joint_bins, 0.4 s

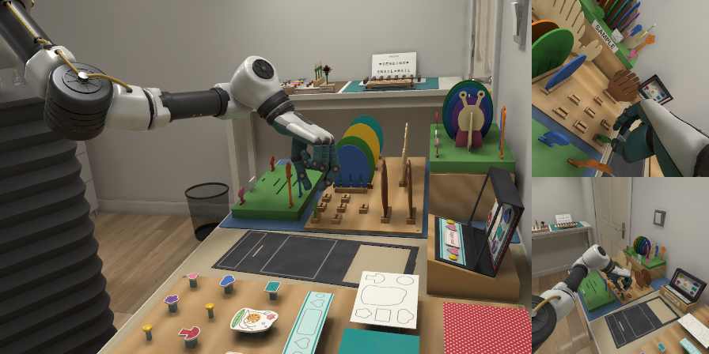R joints -3 51 86 11 -75 62, 360 -638 74, -17 -12 -98, 48 -88 2, 12, tips 15 34 124, 24 61 125, 6 61 125, -10 40 66, -22 39 59. Torso joints 456. Base. Camera -284 -1228 383, 63 71 -31, 73 -68 -9

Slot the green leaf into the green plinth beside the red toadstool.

130 126 125 127 130 126 32 128 128 128 128 128 128 128 128 128 128 128 128 128 128 128 128 128 128 128
